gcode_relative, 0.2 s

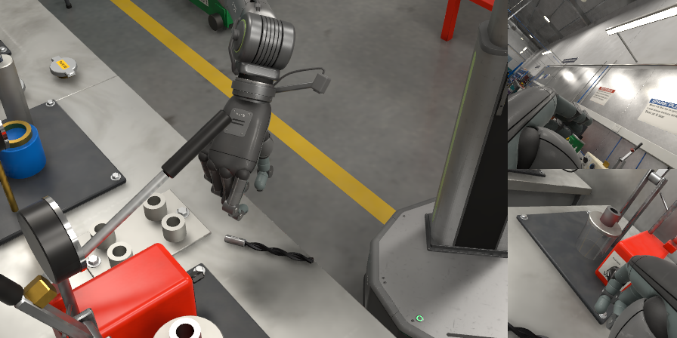R 510 -547 101, 4 7 -100, 94 -34 1, 23, tips 19 27 128, 20 85 130, 7 52 88, -12 48 78, -26 46 71. L 630 332 194, 83 -56 3, -49 -76 -43, 114, tips 18 13 147, 25 -124 148, 5 -124 149, -15 -125 145, -33 -123 122. Camera 1212 -440 855, -71 -10 -69, -13 99 -1

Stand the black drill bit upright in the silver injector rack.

T1 G91 G1 X5.7 Y28.8 Z-23.4 A-0.5 B0.3 C3.5 S23.2
